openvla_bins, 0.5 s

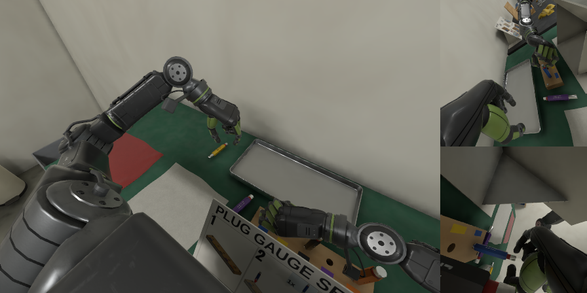R 138 162 491, -30 -26 92, -95 20 -25, 13, tips 17 27 106, 18 65 107, 7 44 64, -10 42 57, -22 41 52. L 19 -18 528, 11 69 71, -95 -13 28, 22, tips 15 -21 124, 15 -73 125, 6 -44 74, -10 -40 66, -22 -39 60. Base. Camera 581, 0 -69 -73

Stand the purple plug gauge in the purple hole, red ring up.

157 86 62 110 136 155 45 128 129 128 128 128 128 127 128 132 128 127 132 128 128 132 162 212 146 134 168 189 59 128 128 128 128 128 128 128 128 128 128 128 128 128 128 128 128 128 128
